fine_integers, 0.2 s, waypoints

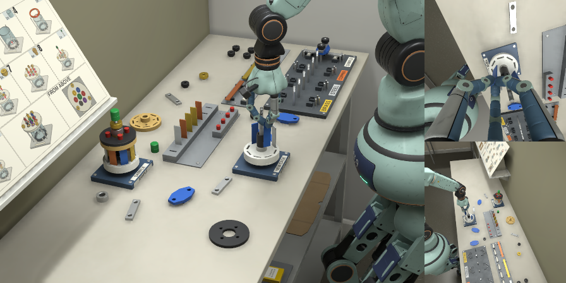R 328 24 151, 0 0 -100, 23 -97 0, 0, tips 0 -9 147, 6 4 145, -6 4 145. Base. Camera 636 1422 977, -10 -84 -52, -99 14 -4
32822,2352,15078,-31206,-3574,-76,24,0,-939,14666,608,435,14505,-635,399,14538,0,0,0

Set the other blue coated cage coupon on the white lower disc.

32773,2373,14031,-31138,-3997,-30,0,0,498,13882,-193,-564,13805,283,-775,13737,-9,-15,1
